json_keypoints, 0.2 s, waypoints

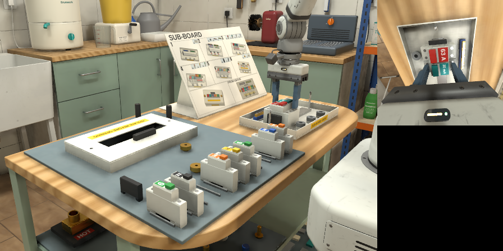R 456 -315 70, 0 0 -100, 100 -4 0, 56. Base. Camera -10 674 373, 62 -71 -34, -76 -65 -1
{"arm": {"points": [456.3, -314.5, 190.3, 417.8, -313.5, 70.5, 493.7, -316.2, 70.2]}, "base": [0.0, 0.0, 0.000]}

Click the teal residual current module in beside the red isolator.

{"arm": {"points": [457.2, -314.3, 190.9, 415.8, -313.3, 71.0, 498.1, -316.0, 70.8]}, "base": [-0.7, -0.1, 0.001]}
